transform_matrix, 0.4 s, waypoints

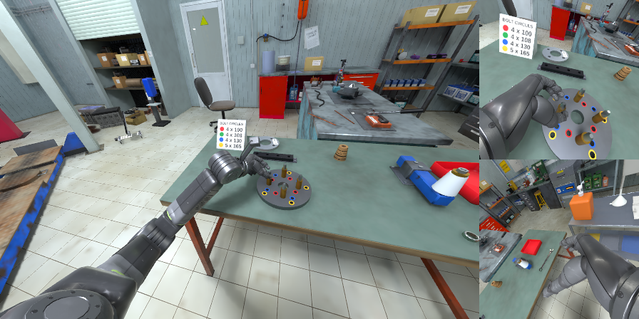R 298 -457 381, 73 41 -54, 39 -91 -15, 96, tips 15 -12 123, 21 106 124, 4 106 125, -13 107 122, -28 104 102. L 582 193 76, 41 -60 -69, -80 -60 4, 30, tips 14 -23 124, 24 -68 126, 6 -68 125, -10 -41 58, -22 -41 51. Base. Head 29 29. Camera 139 43 465, 70 42 -58, 47 -88 -6
right matrix: 0.557 0.392 0.732 0.298 0.101 -0.907 0.409 -0.457 0.825 -0.154 -0.544 0.381; gripper: 0.096; thumb: 0.015 -0.012 0.123; index: 0.021 0.106 0.124; middle: 0.004 0.106 0.125; ring: -0.013 0.107 0.122; little: -0.028 0.104 0.102
left matrix: 0.435 -0.799 0.415 0.582 -0.535 -0.600 -0.595 0.193 0.725 0.037 -0.688 0.076; gripper: 0.030; thumb: 0.014 -0.023 0.124; index: 0.024 -0.068 0.126; middle: 0.006 -0.068 0.125; ring: -0.010 -0.041 0.058; little: -0.022 -0.041 0.051
base: 0.000 0.000 0.000
head: 0.499 0.498

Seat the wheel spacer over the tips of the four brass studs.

right matrix: 0.556 0.393 0.733 0.298 0.100 -0.907 0.410 -0.457 0.825 -0.155 -0.543 0.381
left matrix: 0.438 -0.844 0.310 0.605 -0.682 -0.537 -0.498 0.225 0.586 0.006 -0.810 0.117; gripper: 0.071; thumb: 0.015 -0.004 0.124; index: 0.024 -0.090 0.125; middle: 0.006 -0.090 0.125; ring: -0.010 -0.040 0.063; little: -0.022 -0.040 0.057
